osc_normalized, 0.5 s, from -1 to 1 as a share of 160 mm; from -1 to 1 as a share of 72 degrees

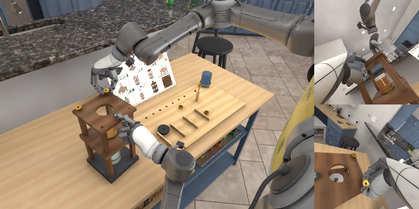R 716 5 323, 0 0 -100, 81 58 0, 15, tips 16 35 133, 25 66 135, 7 65 135, -12 47 60. L 569 90 251, 87 6 -49, -49 -4 -87, 0, tips 27 -85 102, 31 -119 131, 5 -44 70, -11 -40 63. Base. Camera 186 463 836, 42 -64 -65, -83 -56 2

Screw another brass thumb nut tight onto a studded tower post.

[-0.006, 0.003, 0.008, -0.001, 0.001, -0.752, 1.00, -0.006, -0.016, 0.007, 0.006, 0.007, 0.002, 0.001, 0.006, 0.006, 0.000, 0.000, 0.000, 0.000, 0.000, 0.000, 0.000, 0.000, 0.000, 1.00, 0.000, 0.000, 0.000, 0.000, 0.000, 0.000, 0.000, 0.000, 0.000, 0.000, 0.000, 0.000, 0.000, 0.000, 0.000]
